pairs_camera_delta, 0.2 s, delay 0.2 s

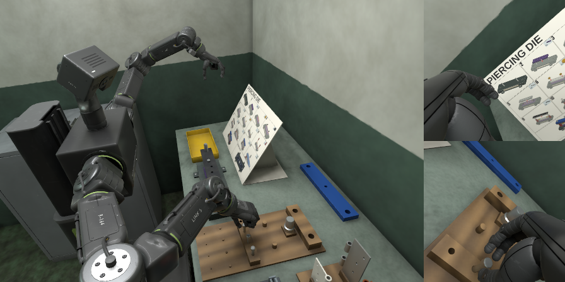R 100 254 739, 9 83 54, 98 -18 11, 18, tips 12 24 104, 20 55 105, 5 54 105, -8 34 55, -18 32 50. L 8 -295 1098, 9 84 54, -98 18 -12, 65, tips 13 0 104, 20 -78 105, 5 -78 105, -8 -34 56, -18 -33 50. Base. Camera 680, -9 -84 -54

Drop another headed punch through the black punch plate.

R: position x=+0 y=+1 z=+0 grip=-12 thumb thumb_x=+0 thumb_y=+6 thumb_z=+0 index index_x=+0 index_y=-7 index_z=+0 middle middle_x=+0 middle_y=-8 middle_z=+0 ring ring_x=+0 ring_y=+0 ring_z=+0 little little_x=+0 little_y=+0 little_z=-1 | L: position x=+0 y=+0 z=+0 rotation rx=+0.0 ry=+0.0 rz=+0.0 grip=+1 thumb thumb_x=+0 thumb_y=+1 thumb_z=+0 index index_x=+0 index_y=-1 index_z=+0 middle middle_x=+0 middle_y=+0 middle_z=+0 ring ring_x=+0 ring_y=+0 ring_z=-1 little little_x=+0 little_y=+0 little_z=-1 | base forward=+0 left=+0 turn_left=+0.0
